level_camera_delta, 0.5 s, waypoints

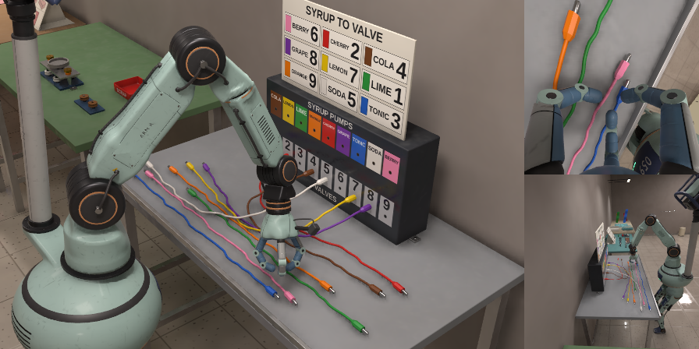R 41 1057 1273, 4 93 -37, -84 -17 -52, 30, tips 0 -23 132, 19 11 132, -20 11 132. Base. Camera 1101, 0 52 85, 100 0 0

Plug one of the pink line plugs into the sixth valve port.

R497506503502496501494t500506500i496498500m504498500
